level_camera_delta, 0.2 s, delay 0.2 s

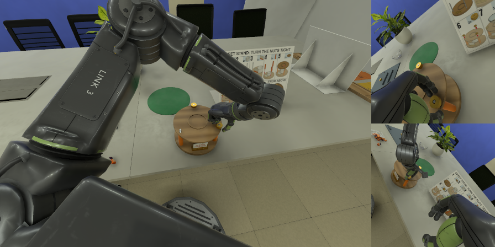R 435 166 191, 1 100 -3, -63 2 77, 36, tips 15 21 125, 23 72 125, 6 73 125, -10 40 66, -22 39 60. L 134 382 309, -1 100 -2, 52 -1 -85, 37, tips 15 -21 124, 24 -73 126, 6 -73 126, -10 -40 66, -22 -39 59. Base. Head 20 50. Camera 511, 0 77 64, 100 0 0

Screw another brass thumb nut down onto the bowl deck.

R499500500500500500501t500500500i500500500m500500500r500500499l500500500 L500500500500502500491t500497501i500506500m501505500r500500500l501500499 B500500500
